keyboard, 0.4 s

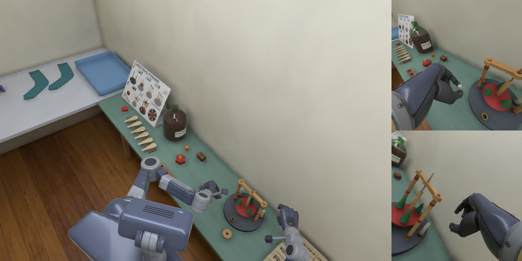R 460 1108 536, 6 82 57, 10 -57 81, 16, tips 15 25 124, 15 68 125, 7 43 74, -10 40 66, -22 39 59. L 188 1128 636, 53 84 11, 15 3 -99, 3, tips 15 -33 124, 16 -57 126, 6 -45 63, -10 -42 56, -22 -42 51. Base. Camera 1304, 5 73 68, 100 -6 0

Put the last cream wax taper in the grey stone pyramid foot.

R> x1 L> d61 f39 s47 e10 x3
